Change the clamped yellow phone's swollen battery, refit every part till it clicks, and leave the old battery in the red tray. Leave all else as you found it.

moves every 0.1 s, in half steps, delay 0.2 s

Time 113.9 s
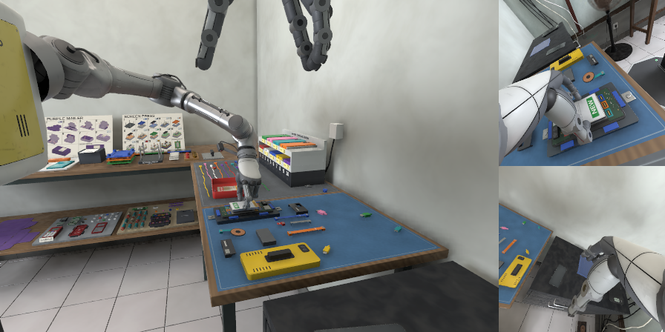C515 R503490327500600500600500505103t509490633i525612635m507613635r489613631e482453240 L492583440485599499469496595031t514483624i517419624m507451568r489454560e421492489

L499502497e510500498
L499506497
L496506498
L496504498
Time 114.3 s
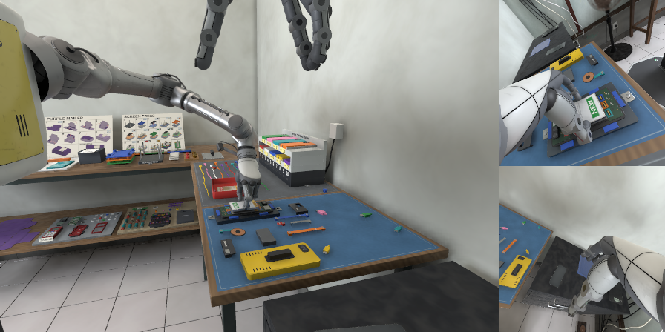C515 R503490327500600500600500505103t509490633i525612635m507613635r489613631e482453240 L492583440485599499469496595031t514483624i517419624m507451568r489454560e421491489

Lt502487498i502514495
L499502497
hold
hold
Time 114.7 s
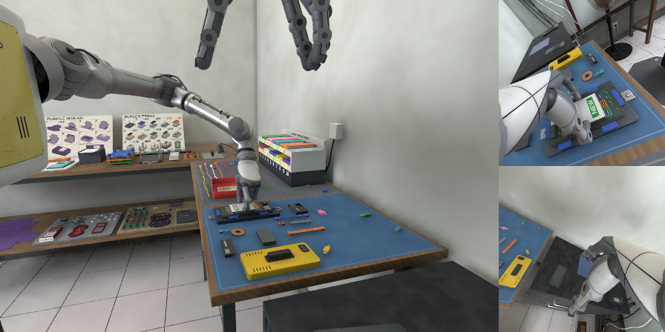C515 R503489327500600500600500505103t509490633i525612635m507613635r489613631e482453240 L492584440485599499469496595031t514483625i517419624m507451568r489454560e422492489

L498498499
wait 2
Lt501493499i501507498
Lt500501500i500501500
Lt500501501i500499500
hold
Lt500502502i500498500
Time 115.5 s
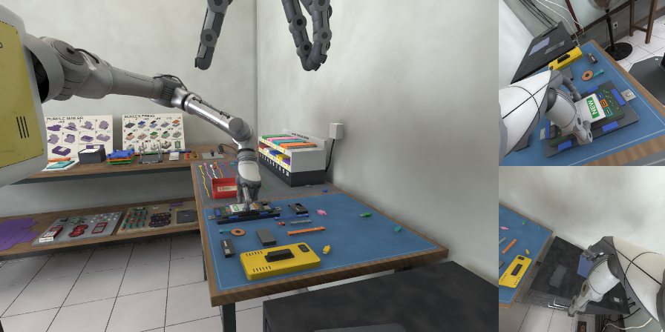C515 R503490327500600500600500505103t509490633i525612635m507613635r489613631e482453240 L492585440485599499469496595032t514483625i517419624m507451568r489454560e422492489

hold
Lt499504504i500495504m500500501r500500501
Li499494506m500501506r500502505
Lr500503507
Li500498502m500500506r500503507
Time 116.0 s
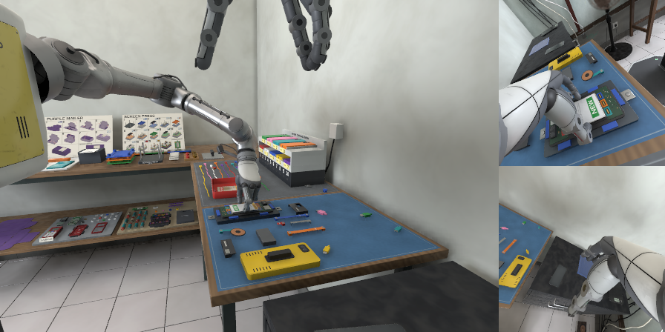C515 R503489327500600500600500505103t509490633i525612635m507613635r489613631e482453240 L492585440485599499469496595038t513487628i517415626m507451568r489454560e422492489

Lm500500506r500501506
Lt500500499m500501506r500500504
L499498497t500500498
L499496497t500499498r500500501
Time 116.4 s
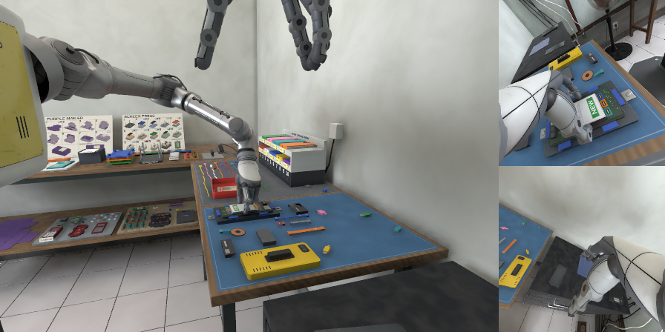C515 R503489327500600500600500505103t509490633i525612635m507613635r489613631e482453240 L492585440485599499469496595039t513488630i516412629m507452577r489457569e422492489

L497494497i500498500m500500501r500500501
L496490498i500499500
L498488499
L499484497
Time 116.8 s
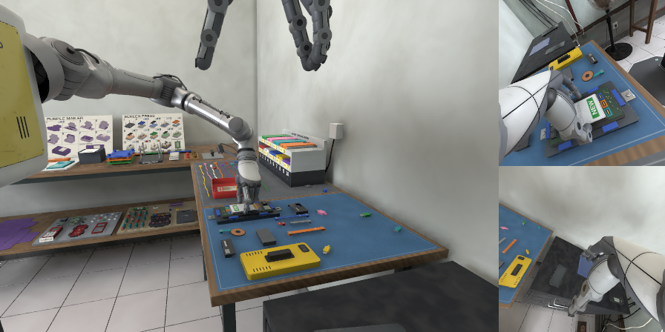C515 R503490327500600500600500505103t509490633i525612635m507613635r489613631e482453240 L492584440485599499469496595039t513487628i516411629m507453580r489457571e422492489

L499482497
L499482497
L498486499
hold
